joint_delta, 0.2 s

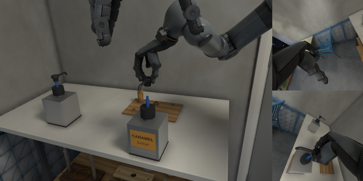R joints 18 45 -27 125 11 -110 86, 524 -275 1095, 5 0 -100, 66 -75 4, 26, tips 17 24 123, 25 66 125, 6 67 124, -14 43 57. L joints 68 52 -42 119 57 -101 68, 571 87 1291, 0 0 -100, -100 0 0, 96, tips 17 13 122, 29 -106 123, 6 -107 125, -18 -107 121. Torso joints 794. Base. Camera 620 358 1322, -8 -92 -39, -99 12 -6

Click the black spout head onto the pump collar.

R496491482481480503519486t503523493i499489497m500489496r500500500 L500500500500500500500500 B500500500
